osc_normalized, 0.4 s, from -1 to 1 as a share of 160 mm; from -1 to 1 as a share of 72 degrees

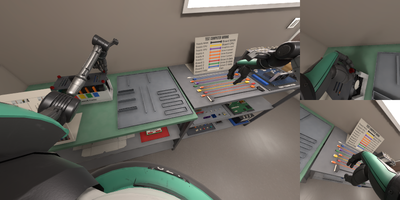R 609 -274 236, 0 -1 -100, 96 27 -1, 28, tips 15 25 124, 24 68 125, 7 68 125, -10 40 66, -21 39 60. L 560 488 185, 1 0 -100, -30 -95 0, 16, tips 14 -31 125, 24 -62 126, 6 -62 125, -10 -40 66, -21 -39 60. Base. Head 17 49. Camera 85 22 572, 61 19 -77, 28 -96 -1

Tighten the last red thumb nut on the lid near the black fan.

[0.000, 0.000, 0.000, 0.000, 0.000, 0.000, 0.42, 0.000, 0.000, 0.000, 0.000, 0.000, 0.000, 0.000, 0.000, 0.000, 0.000, 0.000, 0.000, 0.000, 0.000, 0.000, 0.000, 0.007, -0.014, 0.001, -0.002, 0.301, 0.78, 0.003, 0.018, -0.004, -0.002, 0.042, 0.001, 0.000, 0.008, -0.004, 0.000, 0.000, 0.000, 0.000, 0.000, 0.000, 0.000, 0.000, 0.000, 0.000, 0.000]
